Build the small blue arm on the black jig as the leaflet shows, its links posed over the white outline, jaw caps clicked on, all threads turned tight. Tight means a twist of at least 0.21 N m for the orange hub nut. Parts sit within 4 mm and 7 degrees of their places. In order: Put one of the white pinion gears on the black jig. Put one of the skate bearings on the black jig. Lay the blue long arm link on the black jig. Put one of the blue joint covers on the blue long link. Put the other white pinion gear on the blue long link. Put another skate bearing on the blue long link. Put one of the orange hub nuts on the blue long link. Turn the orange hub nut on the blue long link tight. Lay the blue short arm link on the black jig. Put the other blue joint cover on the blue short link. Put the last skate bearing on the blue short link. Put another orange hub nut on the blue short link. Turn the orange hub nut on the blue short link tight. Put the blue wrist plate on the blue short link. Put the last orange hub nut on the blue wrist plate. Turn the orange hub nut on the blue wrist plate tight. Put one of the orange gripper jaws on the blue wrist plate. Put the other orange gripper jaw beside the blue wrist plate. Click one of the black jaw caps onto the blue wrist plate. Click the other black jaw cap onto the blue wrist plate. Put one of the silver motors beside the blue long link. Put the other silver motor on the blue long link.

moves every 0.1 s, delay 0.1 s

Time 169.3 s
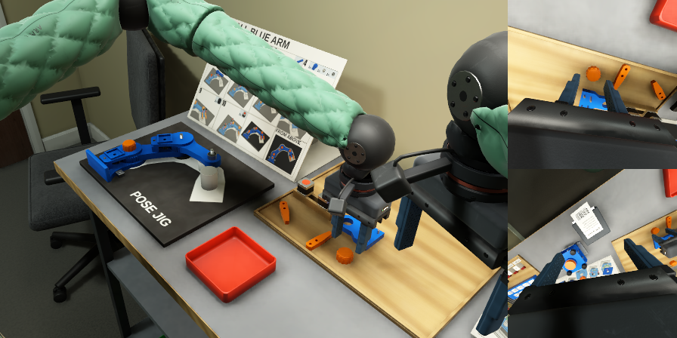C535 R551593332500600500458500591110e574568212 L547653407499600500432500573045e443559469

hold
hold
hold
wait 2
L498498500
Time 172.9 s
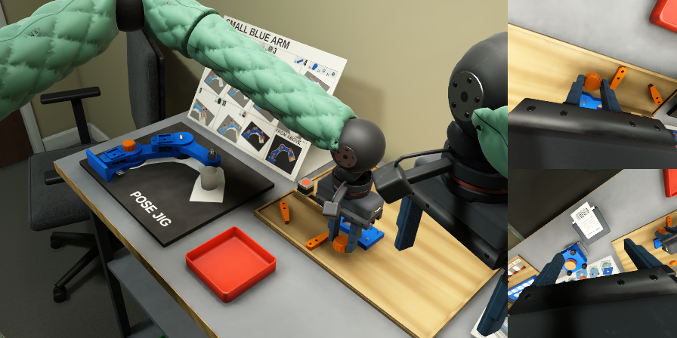C535 R552593332500600500458500591110e574568212 L544653410500600500427500569031e440558471

L460466537500477500500e456483517
L457473541500474501500e452488518
L455484543499473501500e451494517
L454492544500472500500e449497516
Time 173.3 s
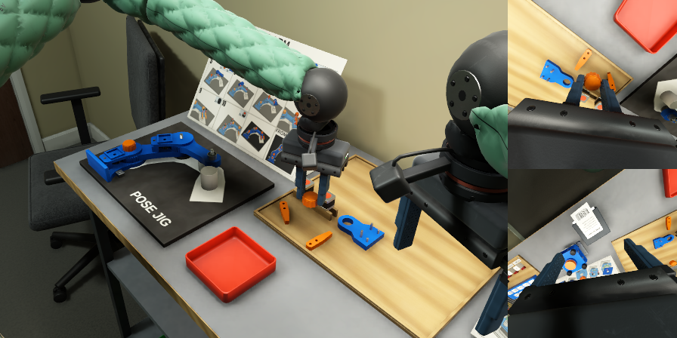C535 R551593332500600500458500591110e574568212 L528639425501600500409500541031e418548479

L455497543500473500500e450500514
L455499543500473501500e451502512
L454498545500472501500e450504510
L453498544500472500500e449505508
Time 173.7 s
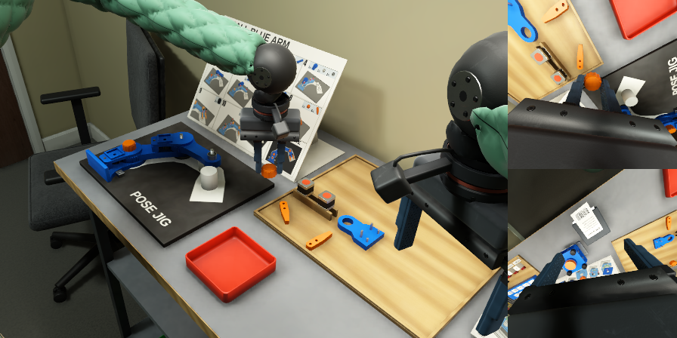C535 R551593332500600500458500591110e574568212 L508637445500600500400500500031e393546485

L453499544500472500500e449507506
L453499544500472501500e451508504
L453499544500472501500e451510502
L454498544501472500500e452511500
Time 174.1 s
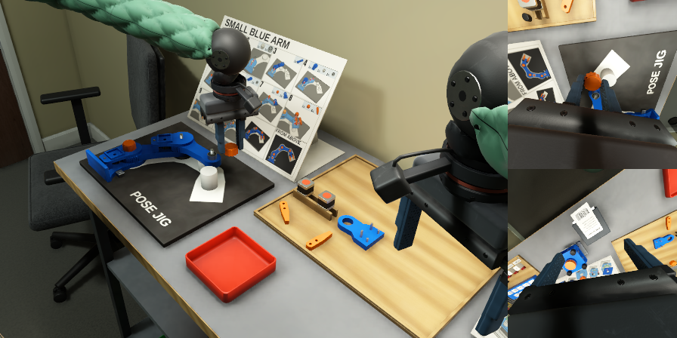C535 R551593332500600500458500591110e574568211 L488637464500600499409500458031e368548488

L456499542501474500500e457510498
L457499541500475501500e460511497
L462499536500477501500e467512497
L470500528500482500500e475516498
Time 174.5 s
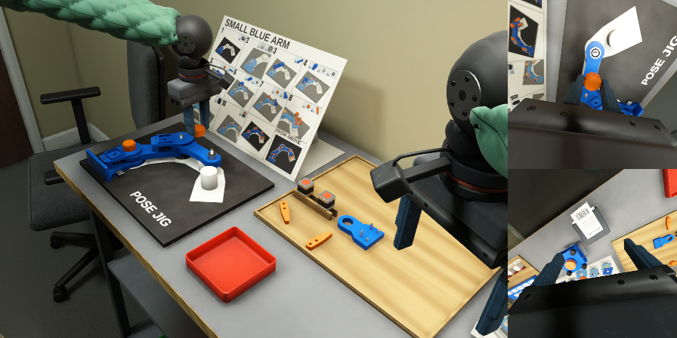C535 R551593332500600500458500591110e574568211 L469637483500600500434500425031e345553487

L480503519501488500500e485520501
L488508511501493500500
L494509505500496500500
L497509501
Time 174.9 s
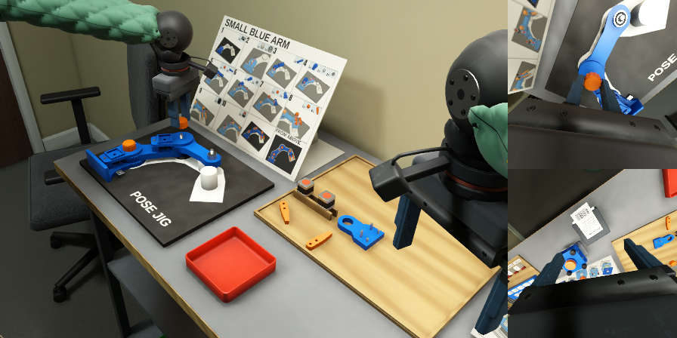C535 R551593332500600500458500591110e574568212 L459639493500600500450500413031e335560486

L499506499
L499503499
hold
hold
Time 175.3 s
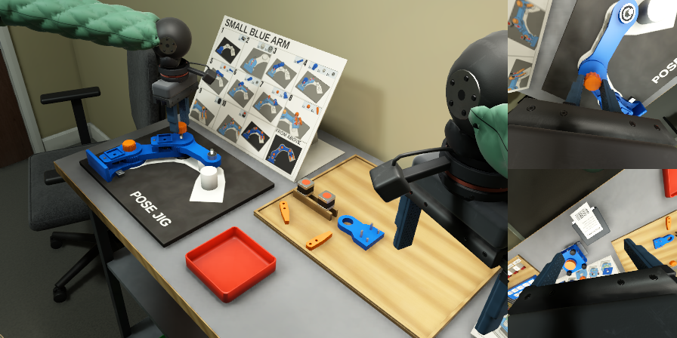C535 R551593332500600500458500591110e574568212 L459642494500600500452500412031e334562486

hold
hold
L500498499
L501498498
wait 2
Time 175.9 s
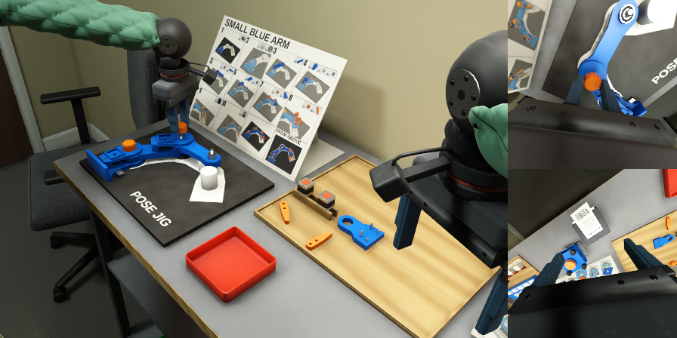C535 R551593332500600500458500591110e574568212 L459642493500600500452500412031e335562487

L499499499
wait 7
L499500500
L499501500
L499502500
